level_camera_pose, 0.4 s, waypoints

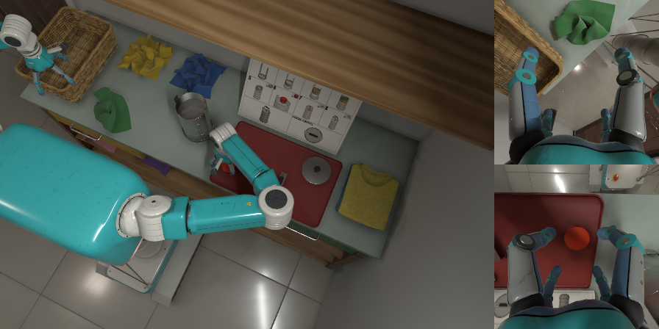R -76 1246 470, 0 100 0, -36 0 93, 80, tips 0 -47 123, 46 0 123, 0 46 123, -46 0 123. L -652 1056 705, 0 100 -1, 92 0 -40, 126, tips 0 73 123, 73 0 123, 0 -73 123, -73 0 123. Base. Camera 1330, 0 94 34, 100 0 0
R481812367500600500464500593080t500500500i500500500m500500500r500500500 L337764426500600499592500460126t500500500i500500500m500500500r500500500 B500500500

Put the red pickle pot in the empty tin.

R481817367500600500464500593080t500499500
